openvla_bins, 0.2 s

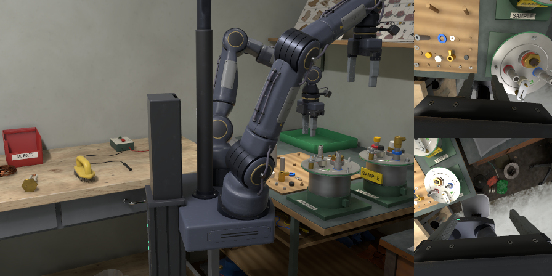R 456 -171 1312, 1 97 24, 20 24 -95, 110. L 395 -23 1720, 1 97 24, 43 21 -88, 34. Base. Camera 655, -1 -97 -25

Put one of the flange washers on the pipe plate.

128 128 128 128 128 128 255 117 126 169 128 128 128 80 128 128 128
